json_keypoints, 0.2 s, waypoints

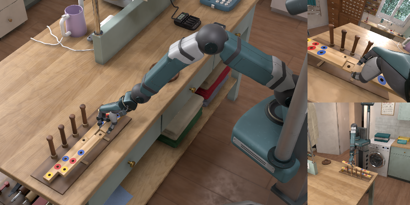R 540 458 75, -9 38 -92, 97 24 0, 13, tips 15 27 124, 15 66 124, 6 44 63. Camera -441 1053 1358, 53 -46 -71, -65 -76 1
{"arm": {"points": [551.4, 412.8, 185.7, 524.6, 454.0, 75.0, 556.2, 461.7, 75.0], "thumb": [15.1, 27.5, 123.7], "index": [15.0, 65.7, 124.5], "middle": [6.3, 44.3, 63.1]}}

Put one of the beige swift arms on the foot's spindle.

{"arm": {"points": [561.7, 364.5, 208.6, 544.0, 408.5, 97.9, 563.7, 411.9, 97.9], "thumb": [19.5, 59.8, 110.5], "index": [21.0, 34.0, 110.6], "middle": [6.3, 44.4, 63.0]}}
